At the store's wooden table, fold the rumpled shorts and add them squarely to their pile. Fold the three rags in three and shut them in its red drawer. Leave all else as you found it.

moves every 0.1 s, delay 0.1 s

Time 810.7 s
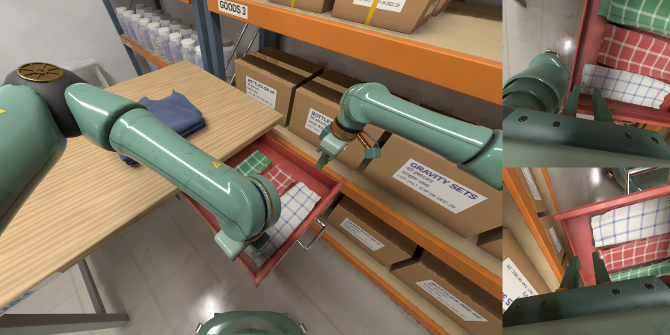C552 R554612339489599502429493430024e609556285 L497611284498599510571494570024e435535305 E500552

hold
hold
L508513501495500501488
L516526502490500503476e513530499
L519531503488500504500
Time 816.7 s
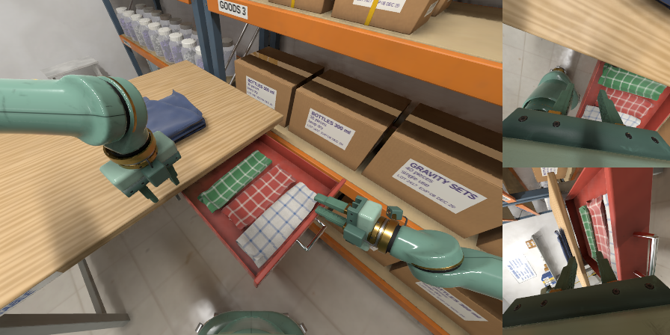C552 R543607303434537565524593472036e635560233 L453589303496600508564497577045e385525282 E500552

R516502483504500502503e503488479
R517504481504500502500e504483486
R518504480504500502500e505475500
R512509482503499502500e503485503
R500526487500499500500
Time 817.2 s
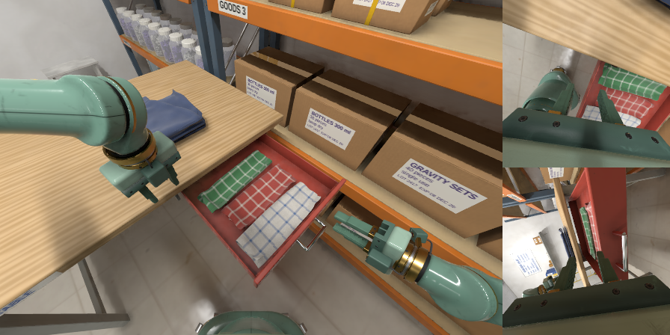C552 R552610292432530567521596479039e638549225 L453589303496600508564497577045e385524282 E500552

R493541491497500497500
R490545492495500495500
R491538493496500495500
R495520496
R499505498499500499500
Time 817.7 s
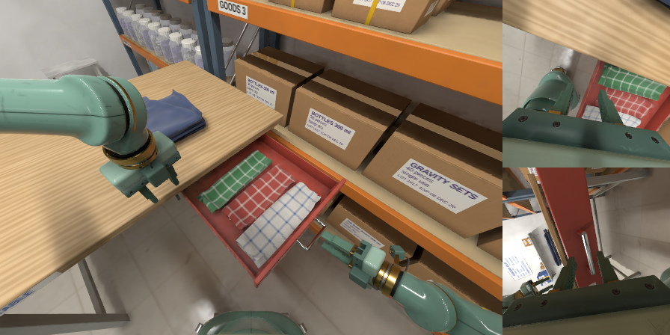C552 R548629289434537565527593474039e630569214 L453589303496600508564497577045e385524282 E500552

hold
hold
R496503505500500500497
R491507510500500500495
R489508511
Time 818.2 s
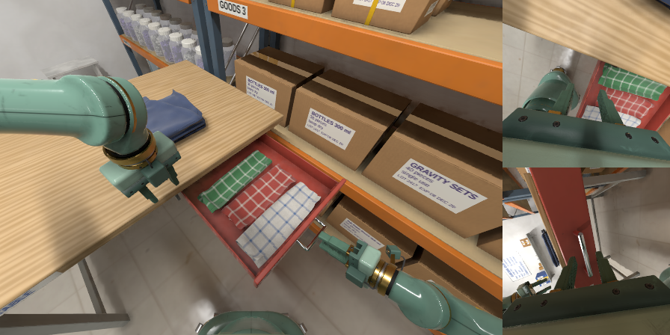C552 R547631290434538565527593474034e629571213 L453589303496600508564497577045e385524282 E500552

R490507510e474531479
R494504506e479522482
R499502501e491507492
Re499500498
R501500499500500500493
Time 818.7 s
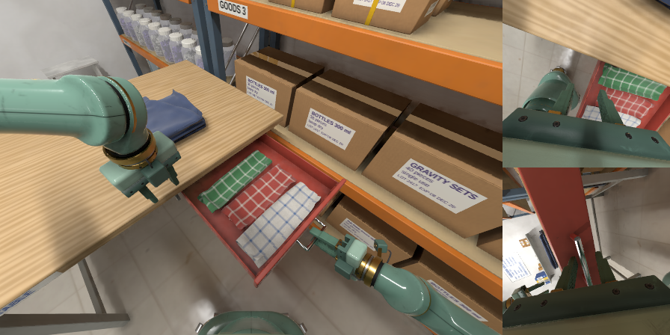C552 R543633294434538565527593474034e620583206 L453589303496600508564497577045e385525282 E500552

hold
R500499500500500500496
hold
hold
hold
R500500500500500500493
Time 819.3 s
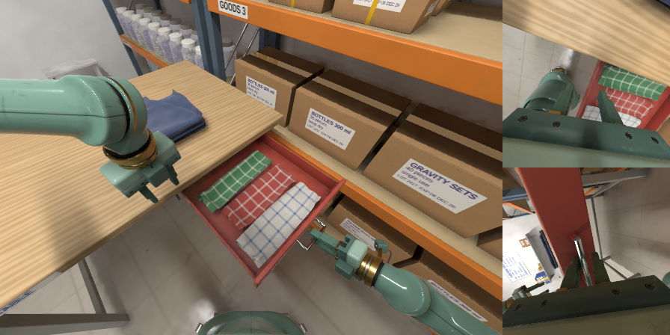C552 R543633294434538565527593474022e620583206 L453589303496600508564497577045e385524282 E500552

hold
R500501499500500500496
hold
R501502499499500500496
hold
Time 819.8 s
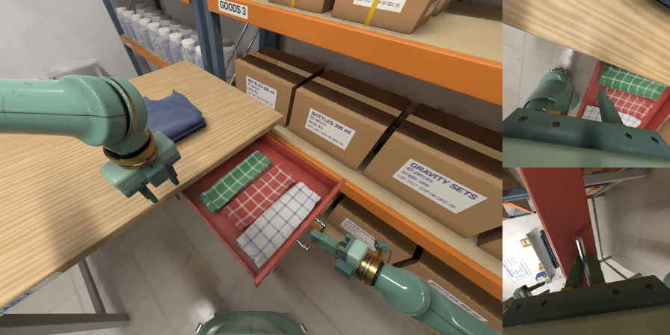C552 R543633294434537565527593474013e620582206 L453589303496600508564497577045e385524282 E500552

R501503499500500499497
hold
R501503498500500499497
R501503498499500499497
R501503498499500499497
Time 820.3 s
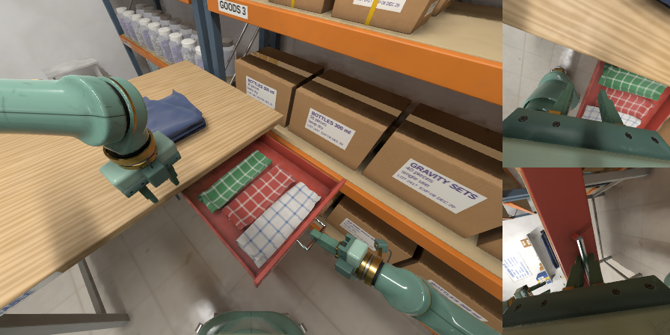C552 R543632294434537565526593474010e620582206 L453589303496600508564497577045e385524282 E500552

hold
R501503499500500499497
R499503500500500499497
R497503502500500499497
R495503505
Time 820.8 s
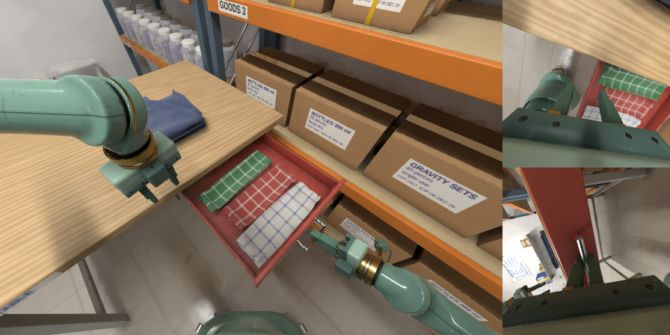C552 R543632294434537565526593474010e619584204 L453589303496600508564497577045e385524282 E500552

R494503506
R490503510
R484503516
R479503521
R478503522500500500500
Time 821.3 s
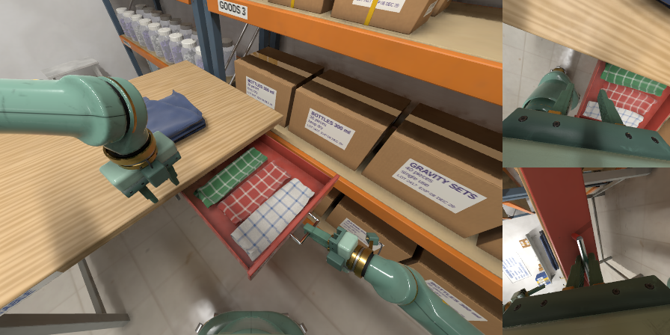C552 R538632299434538565527593474010e610592204 L453589303495600508564497577045e385524283 E500552

R478503522
R478503522
R478503522
R478503522
R478503521
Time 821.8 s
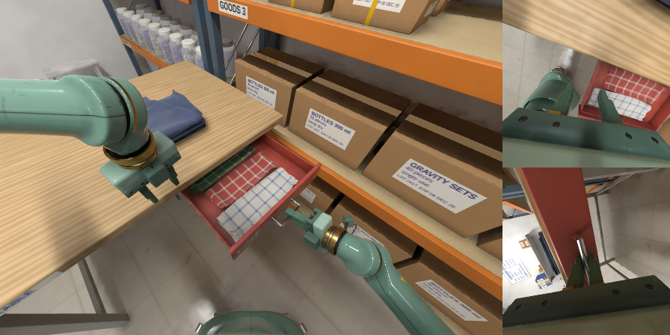C552 R526632311434537565526593474010e595605211 L453589303495600508564497577045e385524283 E500552

R478503522
R478503522
R478503522e481508523
R478503522
R478504522
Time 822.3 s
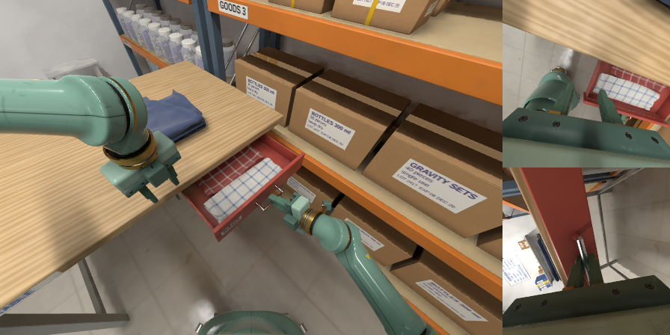C552 R513632325434537565526593474010e580612225 L453589303495600508564497577045e385524283 E500552

R478504521
R478504521
R478504522
R478504522499500499497
R478504521499500499497
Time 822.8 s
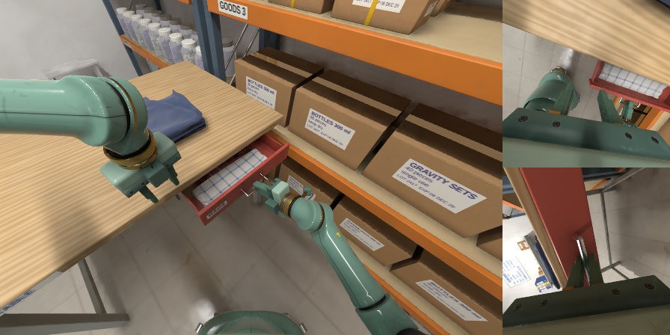C552 R502632336434537565526593474010e571614235 L453589303495600508564497577045e385525283 E500552

R478504521
R479504519
R482504516
R485504514
R485504513
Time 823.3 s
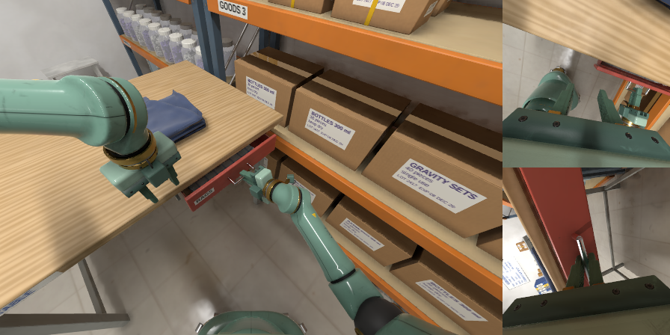C552 R491632346434537565526593474010e560613246 L453589303495600508564497577045e385524283 E500552

R488503510
R494503505500499500500
hold
hold
R499504499
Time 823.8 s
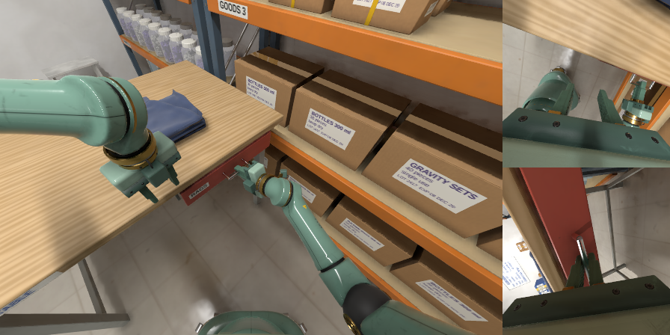C552 R487632351434537565526593474010e556611250 L453589303496600508564497577045e385524282 E500552

R498503500
R496502502
R494502505
R493501506499500499497
R494500504499500499497
R495500503
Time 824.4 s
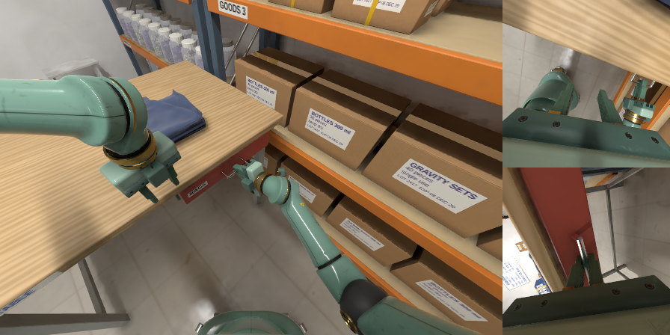C552 R486632353434537565526593474010e554610252 L453589303496600508564497577045e385524282 E500552

R496500502
R496500502
R496500502
R496500502
R497500501500499500497
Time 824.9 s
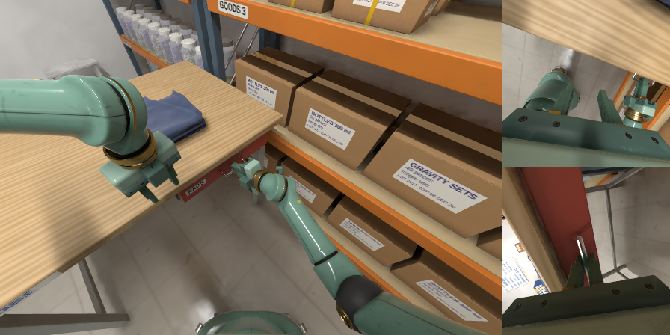C552 R484632354434538565527593473010e553610253 L453589303496600508564497577045e385524282 E500552

hold
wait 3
R498500501500499500503
R498500500500499500516
hold
R500499499501500500512
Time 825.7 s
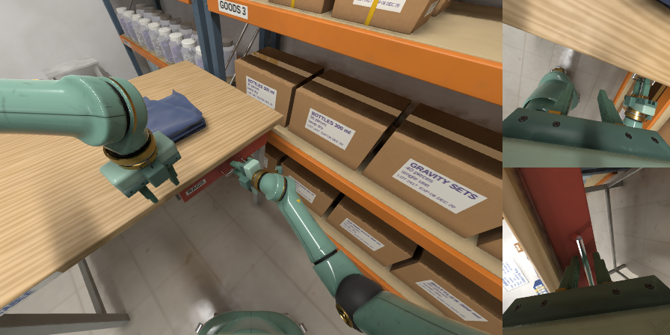C552 R484633354434538565527593473026e553610254 L453589303496600508564497577045e385524282 E500552

R502499498
R504498496500500500508 L500499500500500500515
R515492485e516506487
R527485474500500500522 L500499499500500500518
R527484473499500499500 L502498497
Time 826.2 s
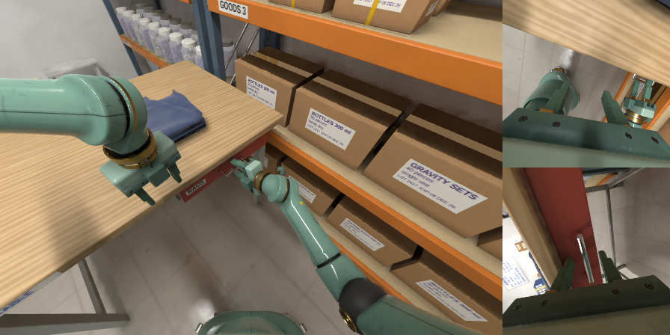C552 R489630349434538565527593474060e559612247 L453589303496600507564497577074e385524282 E500552

R522487477498500498521 L504496496500500500516
R520490480498500498500 L504496496
R520490480498499498521 L504495496500500501517
R520489480498499498500 L504495495
R519489481498500498500 L504495496500500500500
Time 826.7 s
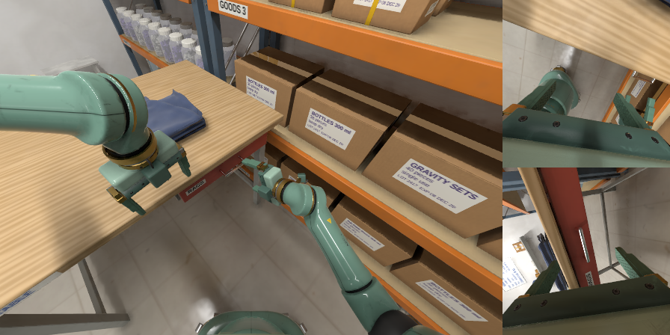C552 R500624338435542564530591471110e567613239 L454587302495600508564497577110e387523283 E500552

R511493488 L502497497
hold
hold
R500500500
hold
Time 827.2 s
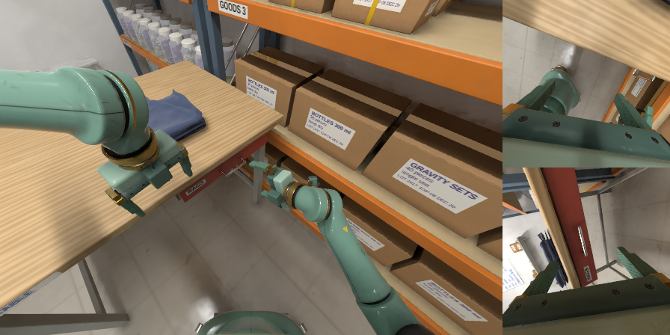C552 R505621333436544563532590469110e572613236 L455586300495600507564497577110e387521283 E500552

hold
hold
hold
hold
hold
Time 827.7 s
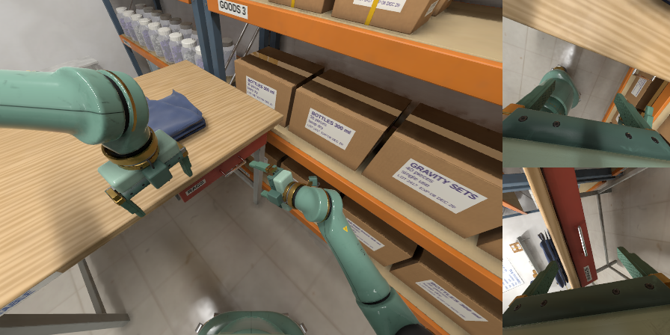C552 R505621333436544563532590469110e572613236 L455586300495600507564497577110e387521283 E500552

hold
hold
hold
hold
hold
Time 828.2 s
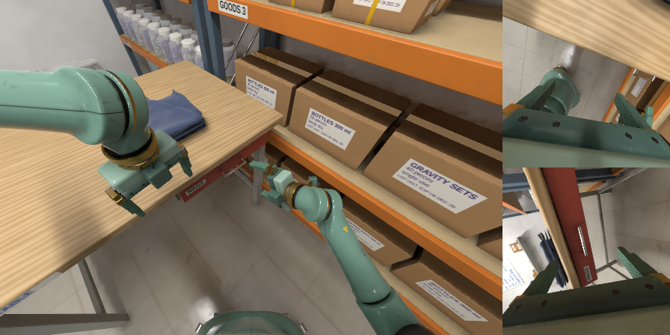C552 R505621333436544563532590469110e572613236 L455586300495600507564497577110e387521283 E500552

done
